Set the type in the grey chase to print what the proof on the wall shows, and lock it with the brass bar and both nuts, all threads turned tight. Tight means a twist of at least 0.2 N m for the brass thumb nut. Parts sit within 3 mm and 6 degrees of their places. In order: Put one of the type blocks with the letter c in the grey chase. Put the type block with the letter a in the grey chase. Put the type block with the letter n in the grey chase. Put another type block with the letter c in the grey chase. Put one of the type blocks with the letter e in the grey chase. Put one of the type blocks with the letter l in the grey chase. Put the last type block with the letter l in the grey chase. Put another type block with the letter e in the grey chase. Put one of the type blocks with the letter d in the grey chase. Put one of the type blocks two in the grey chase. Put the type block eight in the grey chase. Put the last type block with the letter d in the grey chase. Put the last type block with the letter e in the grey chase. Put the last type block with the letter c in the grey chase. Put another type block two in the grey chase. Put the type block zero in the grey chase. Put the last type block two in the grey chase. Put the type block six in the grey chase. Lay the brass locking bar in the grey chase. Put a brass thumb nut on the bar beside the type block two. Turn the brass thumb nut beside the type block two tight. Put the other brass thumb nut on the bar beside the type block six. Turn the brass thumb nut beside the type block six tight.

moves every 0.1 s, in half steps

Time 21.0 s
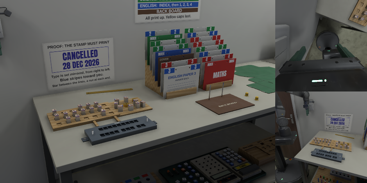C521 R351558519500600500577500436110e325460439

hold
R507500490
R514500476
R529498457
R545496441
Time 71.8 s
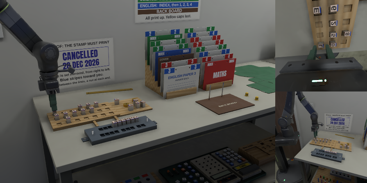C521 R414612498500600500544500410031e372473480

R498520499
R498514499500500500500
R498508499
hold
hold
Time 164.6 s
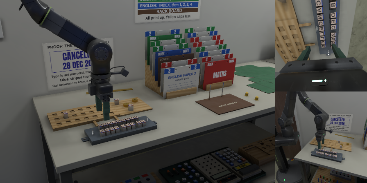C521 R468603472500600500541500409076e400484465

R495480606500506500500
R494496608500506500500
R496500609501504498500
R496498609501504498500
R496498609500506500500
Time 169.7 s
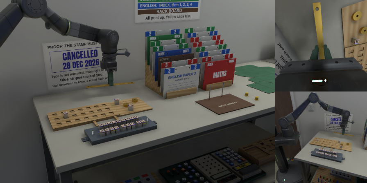C521 R468607557500600500527500404018e399508510

R517494390499494502500
R515496389499494502500
R517498390500494500500
R516496392498494499500
R516498392498494499500
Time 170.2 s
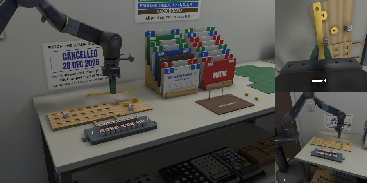C521 R473607528500600500533500406018e402498495

R516498392500496500500
R517496390500496500500
R514496391500494500500
R514498391500494500500
R516498392498494499500
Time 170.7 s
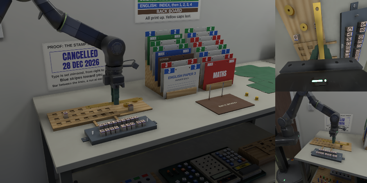C521 R478607498500600501538501407018e405493480

R516498392498494499500
R515496394
R514500405500496500500
R511506420499494502500
R507512444497494501500
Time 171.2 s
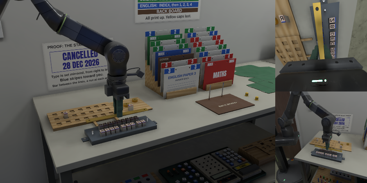C521 R482608472500600500542500409018e409492467

R502512465498494499500
R499506484
R499500494
hold
hold
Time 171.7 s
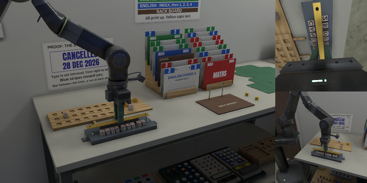C521 R483610467500600500545500411018e411493466

hold
R497504501
R497512501
R497512501
R497508501
hold
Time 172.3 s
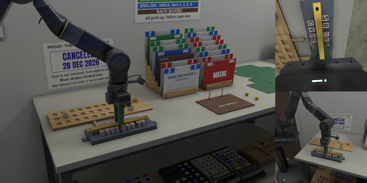C521 R483613467500600500545500410018e412495466

hold
hold
hold
R498498499501502498510
hold
R496498499500500500500
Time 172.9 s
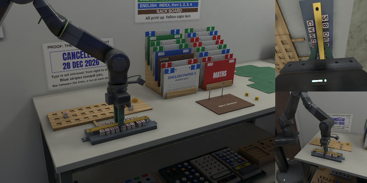C521 R483613467500600500544500410028e412494466

hold
R496496499500500500503
R487490494
R470486487
R442486472
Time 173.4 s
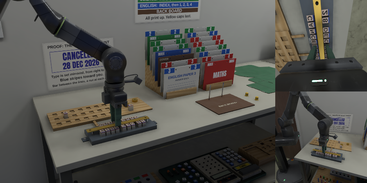C521 R479611465500600500544500410031e410492465

R419488462
R416492460
R424498465
R445502474
R465502484
